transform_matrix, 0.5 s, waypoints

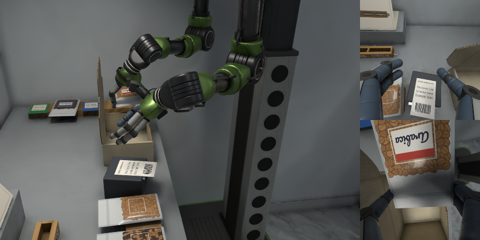R 383 -35 937, -1 -19 -98, -100 7 0, 88, tips 0 -55 145, 12 50 146, -12 51 146. L 436 316 1019, 75 -13 -64, -17 -99 0, 65, tips 0 41 145, 12 -41 147, -12 -41 147. Base. Camera 465 1151 1463, -20 -87 -45, -98 21 3
right matrix: -0.073 -0.997 -0.015 0.383 -0.980 0.074 -0.187 -0.035 0.188 0.001 -0.982 0.937; gripper: 0.088; thumb: 0.000 -0.055 0.145; index: 0.012 0.050 0.146; middle: -0.012 0.051 0.146
left matrix: 0.635 -0.172 0.753 0.436 -0.113 -0.985 -0.131 0.316 0.765 -0.002 -0.645 1.019; gripper: 0.065; thumb: 0.000 0.041 0.145; index: 0.012 -0.041 0.147; middle: -0.012 -0.041 0.147
base: 0.000 0.000 0.000

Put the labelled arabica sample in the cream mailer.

right matrix: -0.049 -0.999 -0.011 0.395 -0.990 0.050 -0.131 0.085 0.131 0.004 -0.991 0.918; gripper: 0.073; thumb: 0.000 -0.026 0.143; index: 0.012 0.032 0.146; middle: -0.012 0.031 0.147
left matrix: 0.635 -0.173 0.753 0.436 -0.112 -0.985 -0.132 0.316 0.765 -0.001 -0.645 1.019; thumb: 0.000 0.042 0.146
